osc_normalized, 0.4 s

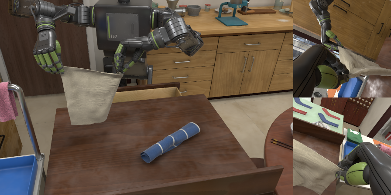R 606 -144 1075, 12 28 -95, 99 6 14, 0, tips 15 42 125, 22 53 126, 4 46 125, -12 47 122, -28 49 109. L 607 73 1092, 30 -44 -84, 30 88 -36, 0, tips 14 -39 125, 21 -51 126, 4 -47 125, -13 -47 122, -28 -49 110. Base. Camera 1407 209 1496, -84 -5 -54, -7 100 1

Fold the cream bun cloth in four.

[0.025, -0.028, 0.057, -0.092, 0.004, -0.097, 1.00, 0.000, 0.000, 0.000, 0.000, 0.000, 0.000, 0.000, 0.000, 0.000, 0.000, 0.000, 0.000, 0.000, 0.000, 0.000, 0.039, -0.011, -0.047, -0.013, 0.005, 0.015, 1.00, 0.000, 0.000, 0.000, 0.000, 0.000, 0.000, 0.000, 0.000, 0.000, 0.000, 0.000, 0.000, 0.000, 0.000, 0.000, 0.000, 0.000, 0.000]
